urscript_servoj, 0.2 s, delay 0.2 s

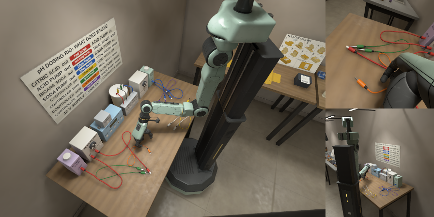R joints 0 -6 107 28 -87 -34, 435 115 909, -27 8 -96, 74 66 -15, 48, tips 20 7 149, 20 96 142, 8 52 90, -13 48 80. Torso joints 807. Base. Camera 394 678 1976, -7 -62 -78, -100 8 3
servoj([-0.0009, -0.1004, 1.8709, 0.4802, -1.5183, -0.5964])
rq_move(148)
set_thumb([0.020, 0.007, 0.149])
set_index([0.020, 0.096, 0.142])
set_middle([0.008, 0.052, 0.090])
set_ring([-0.013, 0.048, 0.080])
set_torso([0.807])
set_base([0.000, 0.000, 0.0000])

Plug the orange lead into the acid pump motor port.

servoj([-0.0081, -0.0749, 1.8254, 0.4648, -1.5346, -0.5079])
rq_move(199)
set_thumb([0.022, 0.023, 0.129])
set_index([0.023, 0.080, 0.130])
set_middle([0.008, 0.052, 0.089])
